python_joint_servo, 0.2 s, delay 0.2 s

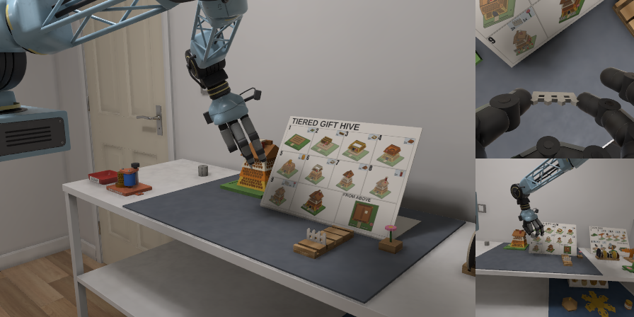R joints 68 71 77 125 74 -72 13, 650 -173 195, 30 -25 -92, -66 -75 -2, 48, tips 0 -37 175, 30 56 178, 0 34 178, -30 -25 119. Torso joints 660. Camera -246 -942 443, 73 65 -22, 66 -75 -2
arm.servo_j([1.190, 1.247, 1.342, 2.188, 1.298, -1.252, 0.233])
arm.gripper.move(0.048)
arm.move_thumb(0.000, -0.037, 0.175)
arm.move_index(0.030, 0.056, 0.178)
arm.move_middle(0.000, 0.034, 0.178)
arm.move_ring(-0.030, -0.025, 0.119)
torso.move(0.660)

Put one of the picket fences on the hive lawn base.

arm.servo_j([0.918, 1.274, 1.315, 2.111, 1.296, -1.425, 0.619])
arm.gripper.move(0.034)
arm.move_thumb(0.000, -0.033, 0.174)
arm.move_index(0.030, 0.057, 0.178)
arm.move_middle(0.000, 0.028, 0.176)
arm.move_ring(-0.030, -0.025, 0.120)
torso.move(0.662)
